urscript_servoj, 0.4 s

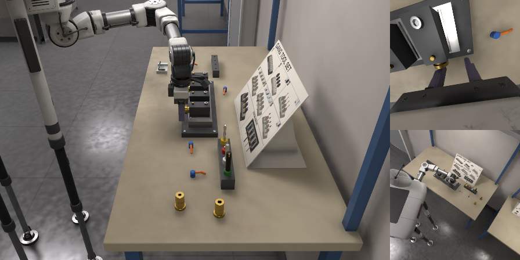R joints 0 94 94 104 87 86 -78, 545 -392 929, 0 1 -100, -43 -90 -1, 44. Torso joints 679. Base. Camera 122 -1378 1610, 35 74 -57, 90 -44 0
servoj([0.0082, 1.6428, 1.6455, 1.8137, 1.5109, 1.4924, -1.3676])
rq_move(153)
set_torso([0.679])
set_base([0.000, 0.000, 0.0000])

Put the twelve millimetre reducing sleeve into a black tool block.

servoj([0.0144, 1.6403, 1.6475, 1.7799, 1.5112, 1.4916, -1.3398])
set_base([0.000, 0.000, -0.0001])
